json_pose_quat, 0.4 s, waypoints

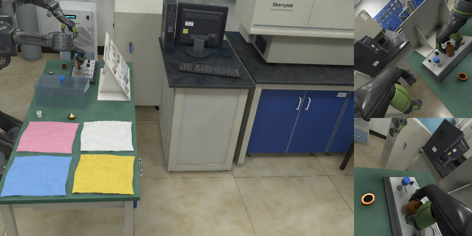R 441 -8 872, -1 0 -100, 86 51 -1, 29, tips 15 23 124, 24 67 125, 6 66 125, -10 43 56, -22 42 51. L 421 221 965, 1 0 -100, -91 42 -1, 46, tips 15 -16 125, 24 -77 126, 6 -77 125, -10 -40 66, -21 -39 60. Base. Camera 217 -2219 1918, 33 77 -55, 94 -34 9
{"right": {"position": [0.441, -0.008, 0.872], "rotation": [0.005, -0.495, -0.869, 0.001], "gripper": 0.029, "thumb": [0.015, 0.023, 0.124], "index": [0.024, 0.067, 0.125], "middle": [0.006, 0.066, 0.125], "ring": [-0.010, 0.043, 0.056], "little": [-0.022, 0.042, 0.051]}, "left": {"position": [0.421, 0.221, 0.965], "rotation": [0.004, -0.538, 0.843, -0.004], "gripper": 0.046, "thumb": [0.015, -0.016, 0.125], "index": [0.024, -0.077, 0.126], "middle": [0.006, -0.077, 0.125], "ring": [-0.010, -0.040, 0.066], "little": [-0.021, -0.039, 0.060]}, "base": [0.000, 0.000, 0.000]}

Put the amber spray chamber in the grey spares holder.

{"right": {"position": [0.440, -0.009, 0.865], "rotation": [0.006, -0.495, -0.869, 0.001], "gripper": 0.014, "thumb": [0.015, 0.035, 0.121], "index": [0.023, 0.059, 0.124], "middle": [0.005, 0.061, 0.123]}, "left": {"position": [0.420, 0.220, 0.965], "rotation": [0.005, -0.538, 0.843, -0.004], "thumb": [0.015, -0.015, 0.125], "middle": [0.006, -0.078, 0.126], "little": [-0.021, -0.039, 0.059]}}
